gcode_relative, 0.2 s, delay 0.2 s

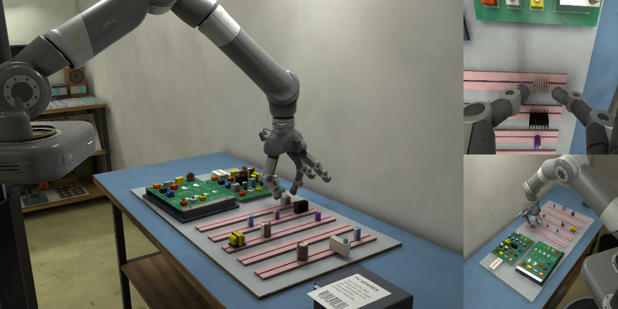R 649 234 862, 3 2 -100, 83 55 3, 32, tips 0 -28 176, 30 119 162, 0 27 178, -30 124 157. Base. Camera 580 -985 1301, -6 96 -27, 100 5 -3

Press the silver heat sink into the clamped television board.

G91 G1 X0.2 Y0.5 Z-5.8 A0.0 B0.0 C0.0 S32.4
M100 (index) 0.0 1.9 -1.6
